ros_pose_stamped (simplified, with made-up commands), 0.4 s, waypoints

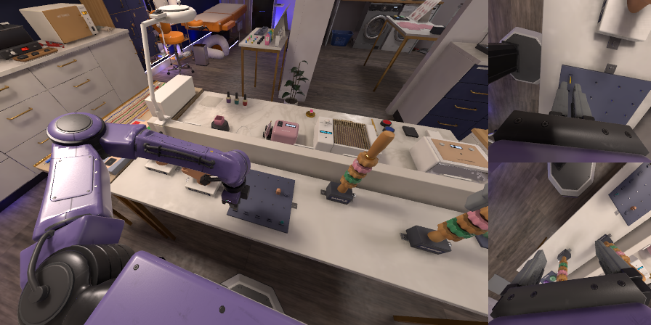R 320 -300 395, 0 0 -100, 50 87 0, 94. L 370 147 69, -1 0 -100, 100 5 -1, 13. Base. Camera 123 26 617, 61 22 -76, 34 -94 0
right_pose: {position: {x: 0.3201, y: -0.2995, z: 0.3947}, orientation: {x: 0.259, y: 0.966, z: 0.000, w: 0.001}}
right_gripper: {position: 0.0940}
left_pose: {position: {x: 0.3702, y: 0.1470, z: 0.0689}, orientation: {x: -0.690, y: -0.723, z: 0.001, w: 0.002}}
left_gripper: {position: 0.0125}
base: {forward: 0.0000, left: 0.0000, turn_left: 0.000}

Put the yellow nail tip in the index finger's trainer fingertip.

right_pose: {position: {x: 0.3197, y: -0.2994, z: 0.3948}, orientation: {x: 0.259, y: 0.966, z: 0.000, w: 0.000}}
left_pose: {position: {x: 0.3689, y: 0.1459, z: 0.0404}, orientation: {x: -0.691, y: -0.723, z: 0.001, w: 0.000}}
